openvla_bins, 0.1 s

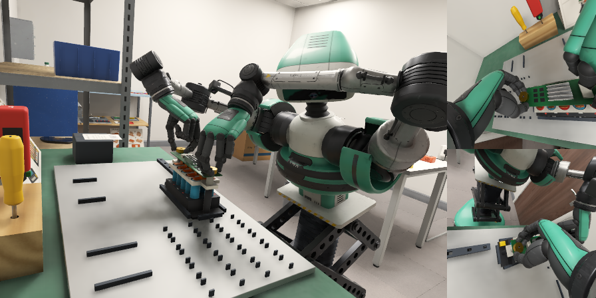R -110 -5 752, -13 96 24, 98 15 -8, 20, tips 15 26 124, 24 62 125, 6 62 126, -10 40 66, -21 39 59. L -24 41 621, -12 96 24, 58 -13 81, 21, tips 14 -28 124, 24 -65 125, 6 -63 124, -10 -41 63, -21 -39 57. Base. Camera 313, 13 -96 -24

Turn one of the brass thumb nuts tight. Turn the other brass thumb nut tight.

128 128 128 127 137 130 4 130 137 122 126 122 126 127 123 126 128 128 128 128 128 128 128 128 128 127 139 130 0 128 127 128 128 129 128 128 128 129 128 128 127 128 128 128 128 128 128
